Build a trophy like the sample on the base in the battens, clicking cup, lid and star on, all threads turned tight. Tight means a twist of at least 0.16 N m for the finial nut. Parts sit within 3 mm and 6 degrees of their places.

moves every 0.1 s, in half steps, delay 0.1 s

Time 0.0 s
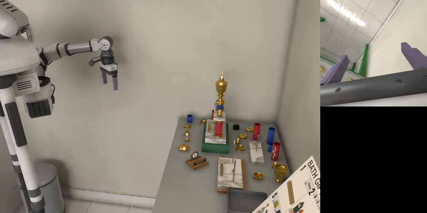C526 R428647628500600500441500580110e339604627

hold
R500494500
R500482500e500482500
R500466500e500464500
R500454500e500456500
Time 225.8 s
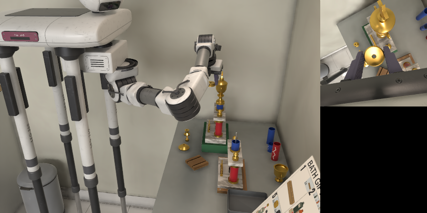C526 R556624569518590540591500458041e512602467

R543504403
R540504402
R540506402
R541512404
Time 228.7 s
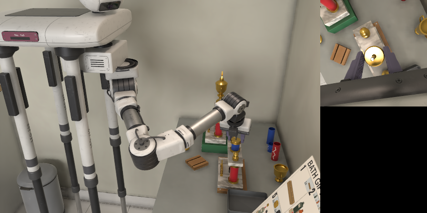C526 R573665516519590540591500458041e483635454

hold
R500502500500500500511
hold
hold
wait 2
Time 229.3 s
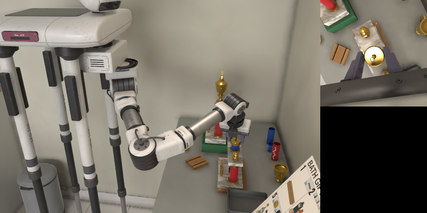C526 R573665516519590540591500458048e483635454

hold
R501488502
R501468502
R491454515
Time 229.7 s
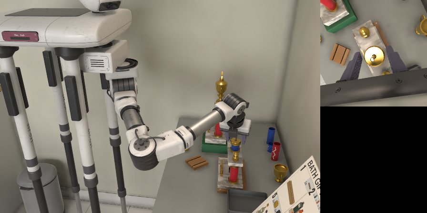C526 R573663516519590540591500458052e484634454

R480450539
R470462566500500500497
R462488584
R457506593
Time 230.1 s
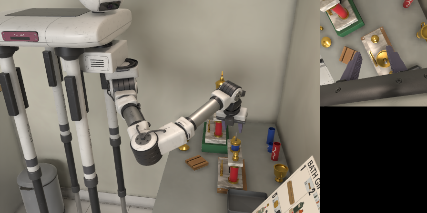C526 R568654527519590539591499458052e487630454

R454510594
R454510594
R454510594
R454510594
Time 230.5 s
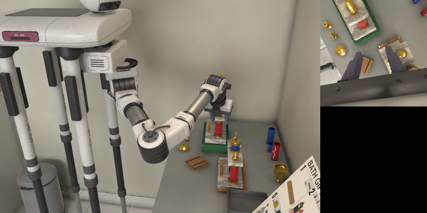C526 R558656547519590539591499458049e494629457

R455510593e556504528
R455510593503500501496
R454510596
R454510596
